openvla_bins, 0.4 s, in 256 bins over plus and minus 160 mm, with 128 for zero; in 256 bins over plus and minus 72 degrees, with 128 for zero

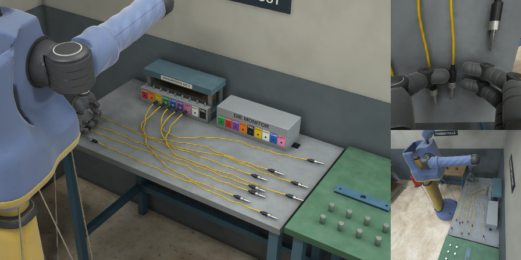R -469 -5 2590, 0 84 54, -61 43 -67, 18, tips 0 -22 158, 15 19 160, -15 19 160. Base. Camera 1414, 0 -84 -55

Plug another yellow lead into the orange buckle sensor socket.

123 133 124 128 127 128 24 128 130 129 128 128 129 128 128 129 128 128 128
